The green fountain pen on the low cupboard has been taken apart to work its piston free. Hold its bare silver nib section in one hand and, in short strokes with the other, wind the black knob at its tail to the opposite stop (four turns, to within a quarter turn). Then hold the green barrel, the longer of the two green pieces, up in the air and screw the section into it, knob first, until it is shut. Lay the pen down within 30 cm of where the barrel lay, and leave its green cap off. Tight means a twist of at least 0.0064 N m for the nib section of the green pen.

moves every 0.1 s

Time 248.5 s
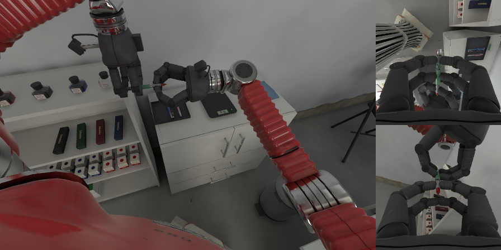C550 R478569343401506489488456589002t518491630i518509631m482506629r482494629e567589277 L465568339502600500484500599003t519510629i518491630m482490629r482510629e388537330

R500500491446501491500e513493502
R500499490444500491500e513492503
R500497491446501492500e511493503
R500496492445501492500
R500494492445501491500
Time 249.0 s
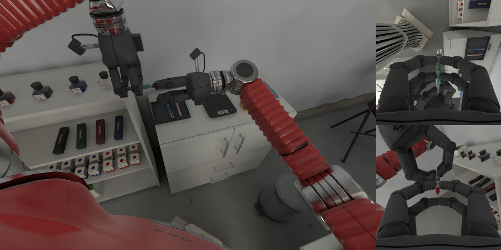C550 R478569339402507483491559580002t518490630i518509631m482506629r482494629e572586278 L465568339502600500484500599003t519510629i518491630m482490629r482510629e388537330

R500493493445500491500
R500491494445500492500
R499491496445501492500e509490504
R499490498446501491500e510488504
R499491499448501492500e508489504
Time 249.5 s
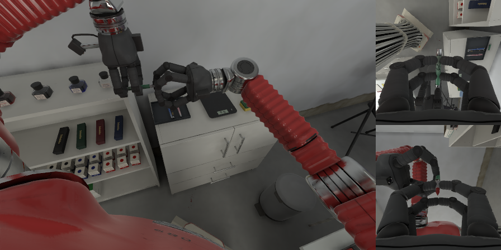C550 R478565337402503479504600495002t518491630i518509631m482506629r482494629e577581280 L465568339502600500484500599003t519510629i518491629m482490629r482510629e388537330

R499492500457501494500
R499494500469500495500
R499496500483500497500
R499498499493500499500
R499498499
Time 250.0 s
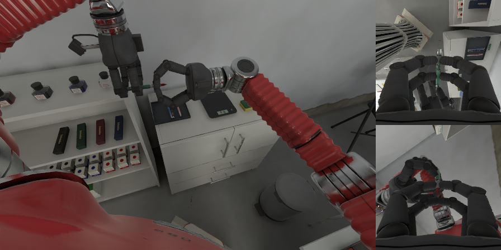C550 R478564337402500480509589456002t518490630i518509631m482506629r482494629e579578281 L465568339502600500484500599003t519510629i518491629m482490629r482510629e388537330

hold
hold
Rt500504497i500493497m500494497r500506497
R499499499t500499500i500499500m500499500r500501500
Ri500501500m500501500r500499500
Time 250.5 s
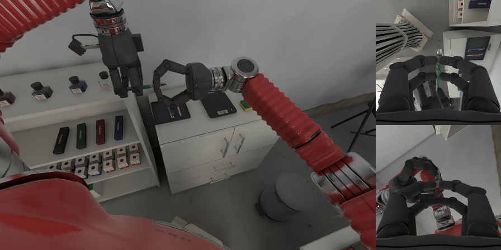C550 R478564337402500479509589456003t518489631i518509631m482506629r482494630e579578281 L465568339502600500484500599003t519510629i518491629m482490629r482510629e388537330

hold
Rt500499500i500501500m500501500r500499500
Ri500501500m500501500r500499500
Rt500495500i500505500m500505500r500495500
Ri500506499m500506500r500494500
